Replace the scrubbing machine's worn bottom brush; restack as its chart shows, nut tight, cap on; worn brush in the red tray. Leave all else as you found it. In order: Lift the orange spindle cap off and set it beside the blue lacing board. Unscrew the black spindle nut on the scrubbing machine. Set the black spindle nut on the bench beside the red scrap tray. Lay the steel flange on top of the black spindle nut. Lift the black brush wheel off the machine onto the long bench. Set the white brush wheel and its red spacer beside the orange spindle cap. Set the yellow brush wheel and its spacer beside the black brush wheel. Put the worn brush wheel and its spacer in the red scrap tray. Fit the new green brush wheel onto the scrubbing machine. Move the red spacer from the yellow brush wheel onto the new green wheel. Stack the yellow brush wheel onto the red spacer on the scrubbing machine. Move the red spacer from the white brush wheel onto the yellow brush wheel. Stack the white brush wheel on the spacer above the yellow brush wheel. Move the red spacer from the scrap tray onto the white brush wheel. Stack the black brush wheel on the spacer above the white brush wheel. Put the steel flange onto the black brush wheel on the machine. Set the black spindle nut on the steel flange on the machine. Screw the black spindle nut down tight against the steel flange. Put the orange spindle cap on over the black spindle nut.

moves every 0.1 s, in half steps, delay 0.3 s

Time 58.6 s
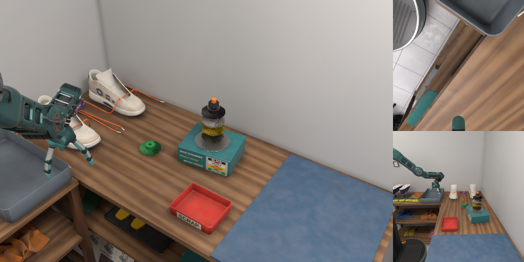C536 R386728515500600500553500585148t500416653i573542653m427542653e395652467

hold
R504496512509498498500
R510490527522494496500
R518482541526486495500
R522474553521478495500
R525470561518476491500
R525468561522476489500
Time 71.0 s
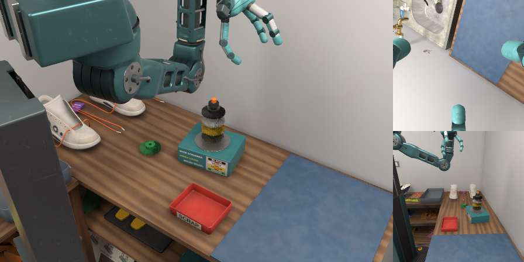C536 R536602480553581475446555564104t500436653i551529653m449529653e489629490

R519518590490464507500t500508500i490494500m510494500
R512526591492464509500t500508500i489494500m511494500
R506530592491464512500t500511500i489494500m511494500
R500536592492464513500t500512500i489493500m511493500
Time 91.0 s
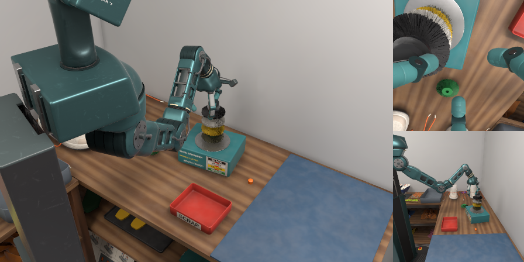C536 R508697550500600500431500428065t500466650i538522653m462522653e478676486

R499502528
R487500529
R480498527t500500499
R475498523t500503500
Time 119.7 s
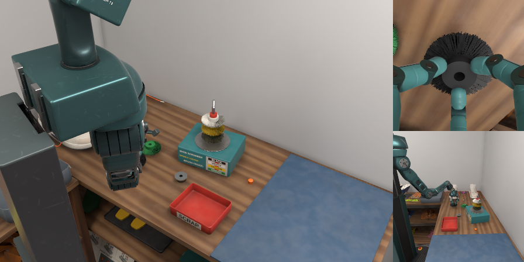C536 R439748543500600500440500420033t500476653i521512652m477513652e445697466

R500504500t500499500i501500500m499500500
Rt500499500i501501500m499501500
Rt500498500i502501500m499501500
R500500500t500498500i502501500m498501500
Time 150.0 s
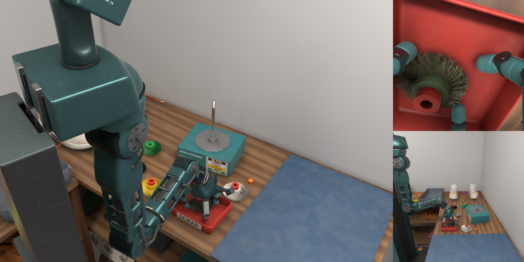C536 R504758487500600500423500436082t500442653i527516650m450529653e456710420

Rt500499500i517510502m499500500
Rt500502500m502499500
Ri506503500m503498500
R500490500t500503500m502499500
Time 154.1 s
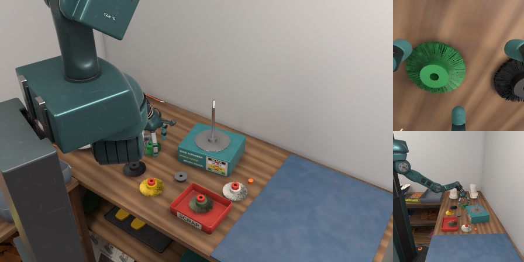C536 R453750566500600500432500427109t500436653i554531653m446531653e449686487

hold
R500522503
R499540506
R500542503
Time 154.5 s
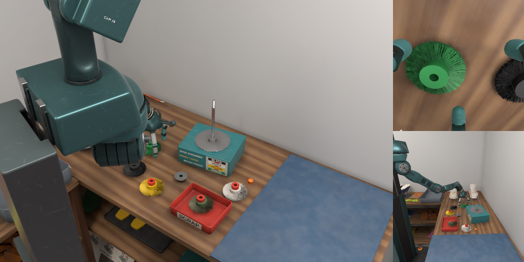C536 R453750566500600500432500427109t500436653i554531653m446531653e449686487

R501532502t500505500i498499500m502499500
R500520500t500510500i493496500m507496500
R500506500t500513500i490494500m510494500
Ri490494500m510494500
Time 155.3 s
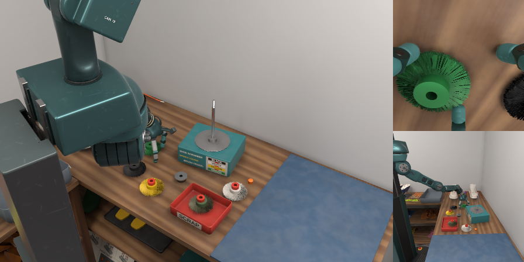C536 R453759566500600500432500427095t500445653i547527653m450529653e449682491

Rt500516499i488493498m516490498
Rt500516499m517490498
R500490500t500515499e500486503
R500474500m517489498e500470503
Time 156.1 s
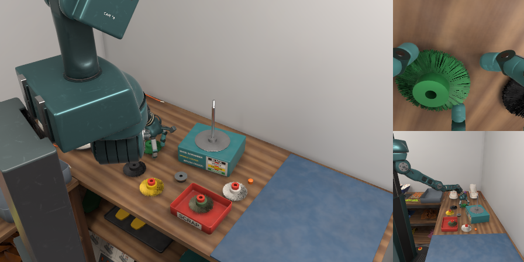C536 R453757566500600500432500427081t500444653i530517651m453527653e449679491

Rm517489498e498500501
Rm517488498
Rm516488498
Rm516488498
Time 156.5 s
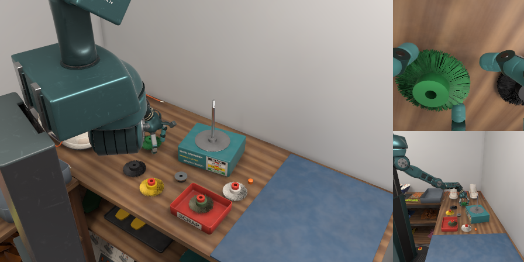C536 R453752566500600500432500427080t500444653i530517651m453527653e449674491

R500486500m516488498
R500464500500502500500m516488498
R504440499500504500500m516488498
R510414497500506500500m516488498
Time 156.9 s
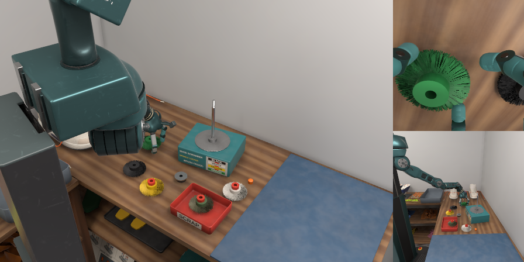C536 R453751566500600500432500427080t500444653i530517651m453527653e448674491

R521402495499510498500m516487498
R532400494500512500500m516487498
R544404492498512501500m516487498
R555410490498514501500m516487498
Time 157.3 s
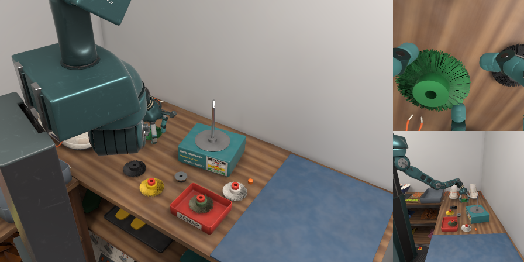C536 R455737566500600501429500429080t500444653i530517651m453527653e449678488

R557412490499514498500m516487498
R559414489499514498500m516487498
R559412489500514500500m515487498
R561412488500514500500m515487498
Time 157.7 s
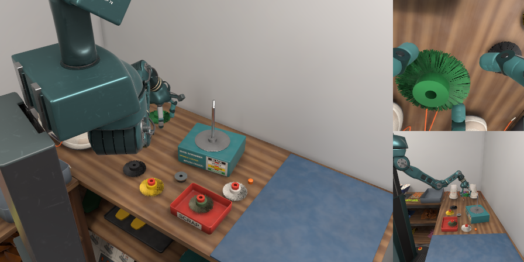C536 R465716564500600500423500437080t500444653i530517651m453527653e453677489

R562414489497514500500m515486498
R563418488497514500500m515486498
R572430487500514500500m515486498
R585452484500514500500m515486498
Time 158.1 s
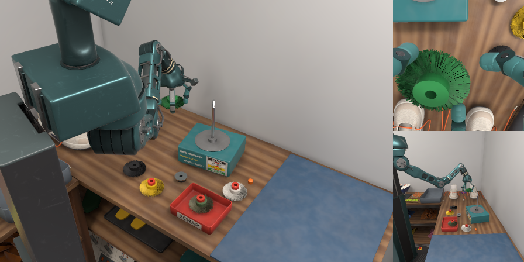C536 R477697561500600500416500445080t500444653i530517651m453527653e459672492

R596478482500514500500m515486498
R600502481500512500500m515486498
R590514484500510500500m515486498
R571516488499508498500m515485498
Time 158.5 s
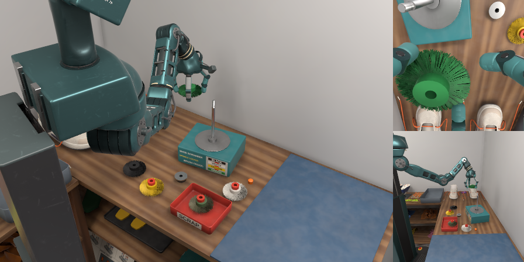C536 R492685558500600500412500453080t500444653i530517651m453527653e468665496

R544510492m515485498
Rt501514499m515485498
R502500499t501514499m515485498
Rt501514499m514485498
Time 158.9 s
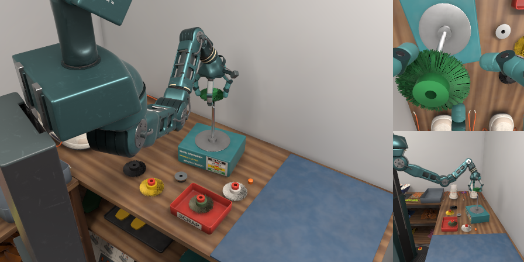C536 R512687554500600499408500461080t500444653i530517651m453527653e478664494

Rt501514499m514485498
R498506501t501514499m514485498
R498516504t501514499m514485498
R498526504503500500500t501514499m514484498
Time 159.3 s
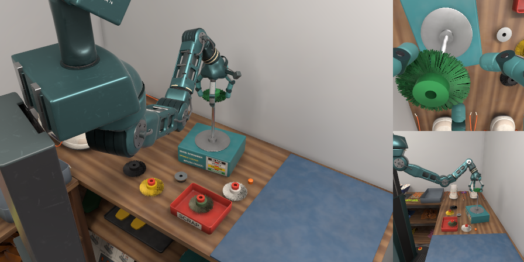C536 R513687554500600499408500460080t500444653i530517651m453527653e479664494

R497528502t501514499m514484498
R500528500t501514499m514484498
R500528500t501514499m514484498
R499530498t501514499m514484498
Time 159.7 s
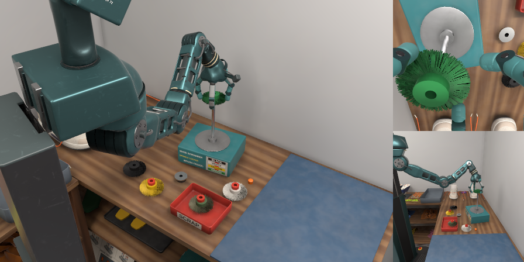C536 R513692555500600500408500460080t500444653i530517651m453527653e479666493

R500530500t501514499m513484498
R500536500t501514499m513484498
R500544500503502500500t501514499m513484498
R499552498510500500500t501514499m513484498
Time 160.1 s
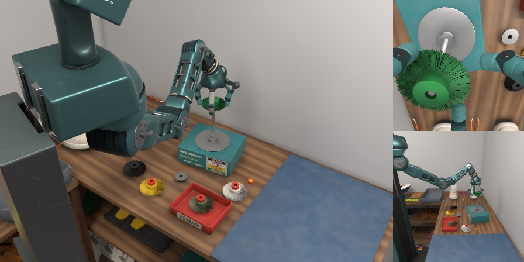C536 R512698555500600501408500460080t500444653i530517651m453527653e478669491

R500556497520500497500t501514499m513484498
R500556497526500495500t501514499m513484498
R499554496528500497500t501514499m513484498
R500558497520500497500t501514499m513484498
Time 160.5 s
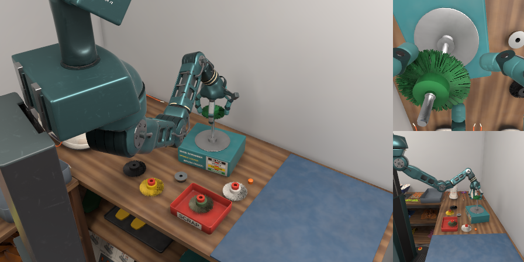C536 R512708554500600505408503461080t500444653i530517651m453527653e478674487

R500564500t501514499m512484498
R500566500503500500500t501514499m512484498
R500564500t501514499m512483498
R500554500t501514499m512483498
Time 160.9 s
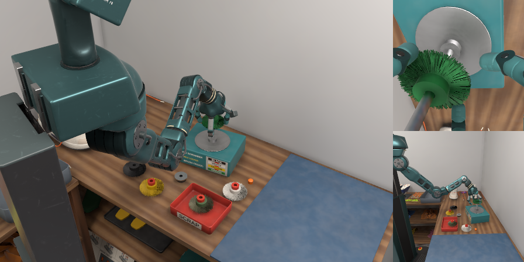C536 R513718554503598521408511462080t500444653i530517651m453527653e475687477

R500536500t501514499m512483498
R500522500t501507500m507492500
R500510500t500501500m501500500
R500504500t500499500i501501500m499500500
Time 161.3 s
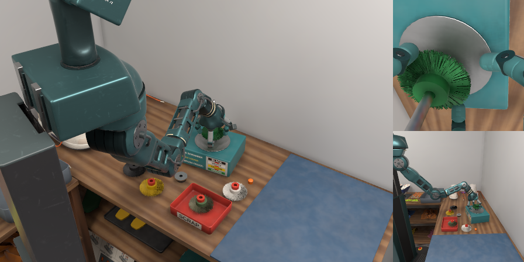C536 R513733554503597522408511462080t500444653i530517651m453527653e474690473

Rt500498500i502501500m499501500
Rt500498500i503502500m499501500
Rt500497500i503502500m498501500
Rt500492500i512507501m493504500
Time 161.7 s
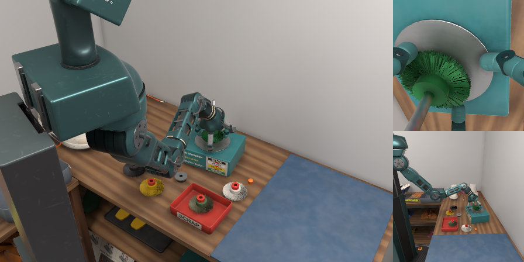C536 R513735554503597522408511462083t500443653i530517651m451528653e474690473

Rt500494500i517510502m494503500
Rt500498500i517510502m497501500
Rt500502500m501499500
R499492496t500504500
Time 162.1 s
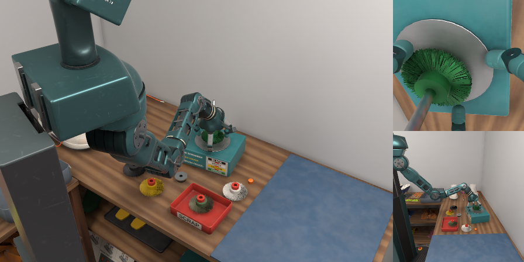C536 R513735554503597523408511462097t500436653i538522651m446531653e474690473

R497478485497498500500t500503500
R497470465497496500500t500508500i496498500m503498500
R495468439496492501500t500513500i491495500m508495500
R487474418493488500500t500510500i491495500m510494500
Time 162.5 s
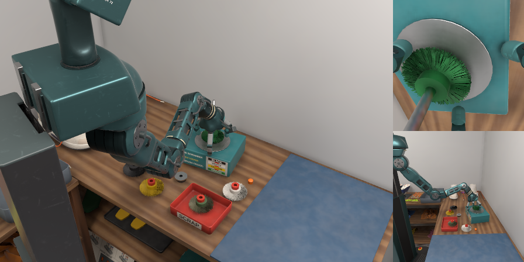C536 R512734554503597522408511462106t500438653i552530653m446531653e474690473

R474478410492486499500t500506500i491495500m510494500
R457486415490486500500t500503500i490494500m510494500
R436496426487484499500t500507500i490494500m510494500
R420506442487484499500t500512500i489494500m511494500
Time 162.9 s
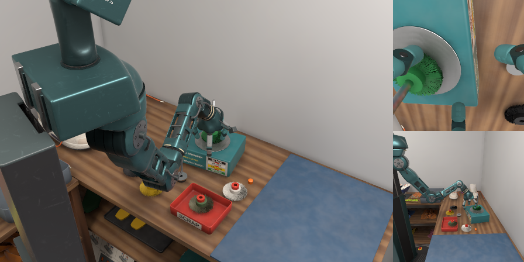C536 R510727540502598519411510455086t500450653i544525653m454526653e472696465

R409516457490484500500t500512500i489493500m511494500
R404522467490484500500t500512500i494497500m511494500
R403522469490486500500t500506500i494497500m505497500
R404522471491486502500t500506500m504498500
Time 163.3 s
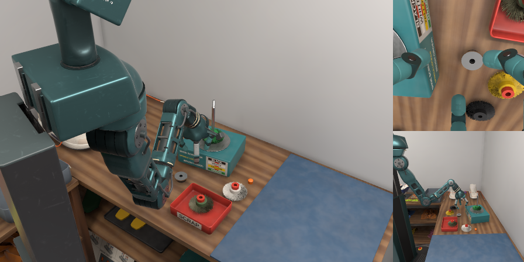C536 R495727525501599512417507445061t500460653i532518653m466519653e466703454

R404522471491486502500t500503499i496497498m503498498
R411528473490486500500t500506498i492495497m509495497
R422538475493488500500t500502500i500500499m501500500
R443544483496492501500i502501501
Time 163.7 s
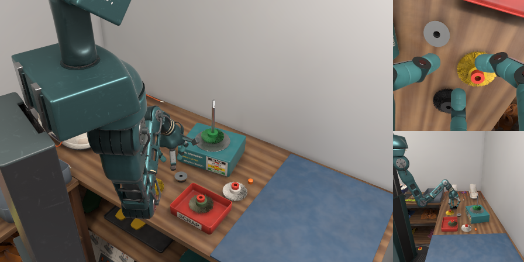C536 R476731520500600506423504437045t500468653i526515653m474515653e458706447

R467548489
R488540497498498501500
R497522500
hold
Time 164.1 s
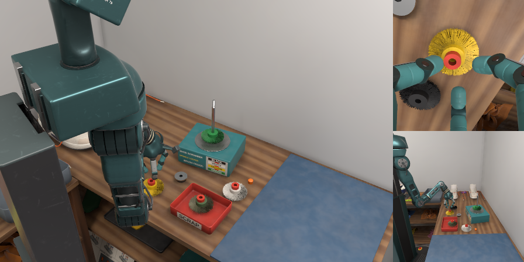C536 R460739515501600501428501430037t500472652i523513652m477513652e454707441

hold
R501518502
R501538504
R501542504
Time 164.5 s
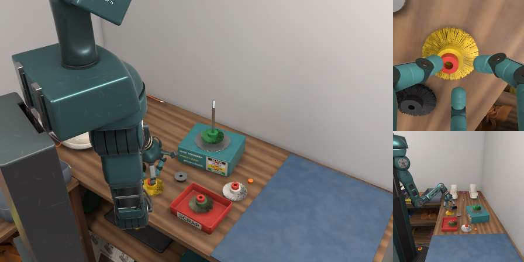C536 R458744514500600500429500430039t500472652i524514652m476514652e454708440

R501532502t500503500i498499500m502499500
R500520500t500508500i493496500m507496500
Rt500505500i497498500m503498500
R500502500t500504499i494496498m506497498
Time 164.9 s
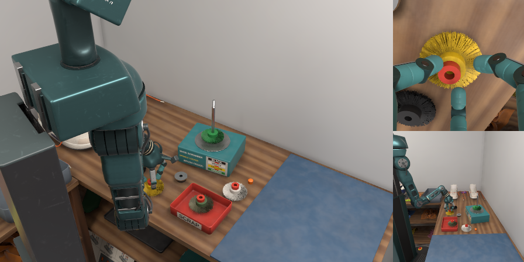C536 R458751515500600500429500430039t500472652i524514652m476514652e454708439

Rt500503498i495497497m506497497
Rt500505498i494497498m507496498
Rm506497498
hold
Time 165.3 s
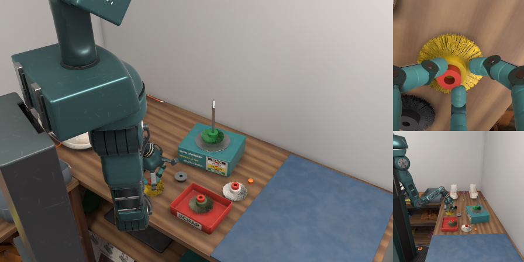C536 R458753515500600500429500430028t500477652i518510652m480512652e454708438

hold
R500478500
R500454500500502500500
R505428504500506500500
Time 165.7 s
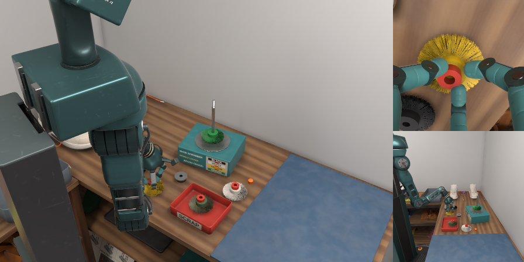C536 R458753515500600500429500430024t500478652i514508650m481511652e454708438

R513410511500508500500
R524404519498508501500
R533408528498508501500
R540416535499510498500
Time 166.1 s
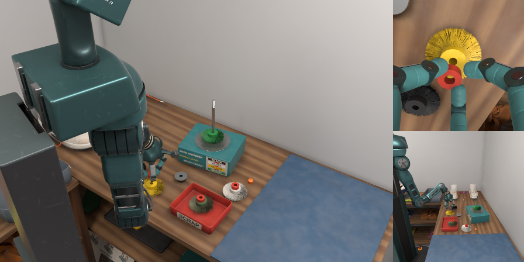C536 R458744515500600501427500431024t500478652i513508650m481511652e454707441

R547422540499512498500
R551424542500512500500
R552424544500510500500
R552424544500510500500
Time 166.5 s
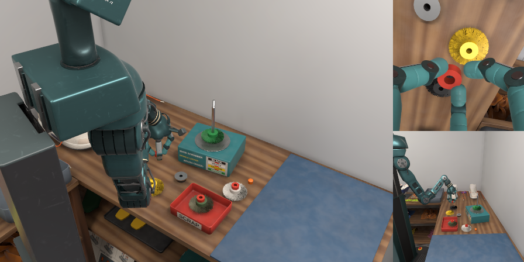C536 R467722522500600500422500437024t500478652i513508650m481511652e455703454

R552424544500512500500
R552424544499512498500
R552424544499512498500
R553428545500510500500
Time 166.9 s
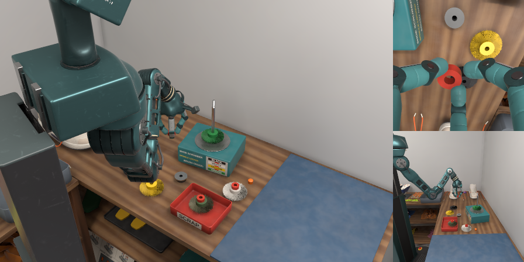C536 R478705531500600500417500444024t500478652i513508650m481511652e459694471

R558434549502510499500
R565452554502512499500
R572474561502512499500
R576498563502510499500
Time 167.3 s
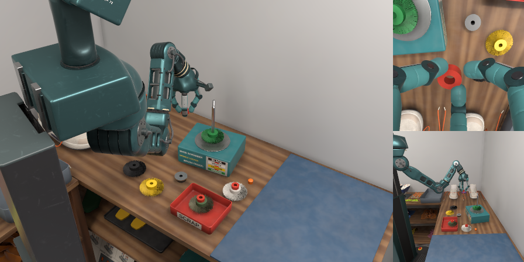C536 R490689541500600500413500451024t500478652i513508650m481511652e466681485

R572514561502508499500
R559518551503506500500
R542514536503504500500
R521508519
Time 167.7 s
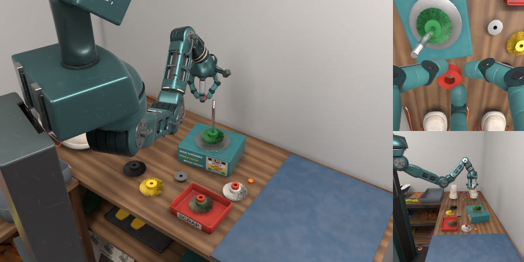C536 R506685553500600499409500458024t500478652i513508650m481511652e475667493

R505504506502502499500
hold
hold
R500512500
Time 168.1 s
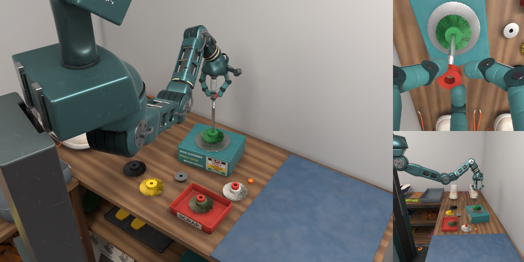C536 R514688560500600500408500461024t500478652i513508650m481511652e480659496

R500522503
R500528503
R498530501
R500530500
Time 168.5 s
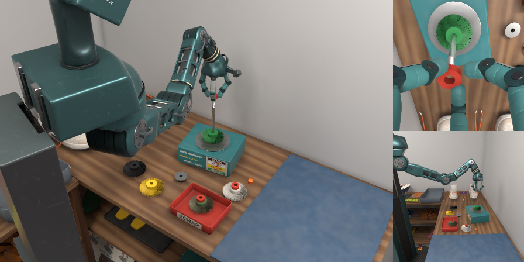C536 R513689560500600500408500461024t500478652i513508650m481511652e480660496

R500530500
R502530499
R500532500
R500536500503500500500
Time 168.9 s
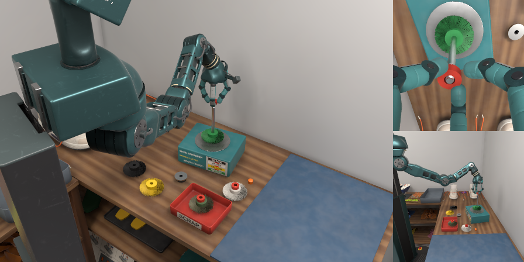C536 R513696560500600500408500461024t500478652i513508650m481511652e479662495

R499544498507500500500
R500544497520500497500
R501540494532500496500
R500538493536500496500
